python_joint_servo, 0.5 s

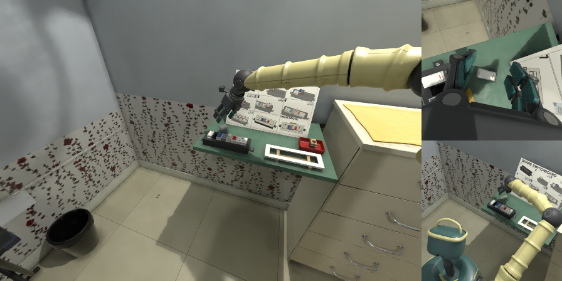R joints 125 27 54 90 113 44 16, 901 -27 90, 41 31 -86, 61 -79 0, 66. Torso joints 448. Camera 138 4 464, 82 4 -57, 4 -100 0
arm.servo_j([2.174, 0.468, 0.950, 1.567, 1.980, 0.774, 0.275])
arm.gripper.move(0.066)
torso.move(0.448)

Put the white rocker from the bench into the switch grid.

arm.servo_j([2.164, 0.465, 0.944, 1.570, 1.969, 0.760, 0.283])
